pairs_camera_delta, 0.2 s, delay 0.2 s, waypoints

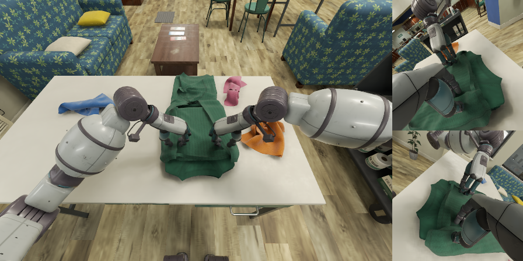R 116 52 643, 5 59 81, -97 -15 17, 22, tips 22 37 153, 30 79 155, 6 80 154. L -84 50 641, -4 58 81, -98 14 -15, 23, tips 21 -36 153, 30 -79 154, 6 -79 154. Base. Head 0 55. Camera 1421, 0 -57 -82

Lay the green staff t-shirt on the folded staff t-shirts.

R: position x=+0 y=+1 z=+2 grip=+1 thumb thumb_x=+0 thumb_y=+0 thumb_z=+0 index index_x=+1 index_y=+0 index_z=+1 middle middle_x=+1 middle_y=+1 middle_z=+0 | L: position x=+0 y=+1 z=+2 thumb thumb_x=+0 thumb_y=+0 thumb_z=+0 index index_x=+0 index_y=+0 index_z=+0 middle middle_x=+0 middle_y=+0 middle_z=+0 | base forward=+0 left=+0 turn_left=+0.0 | head pan=+0.0 tilt=-0.1
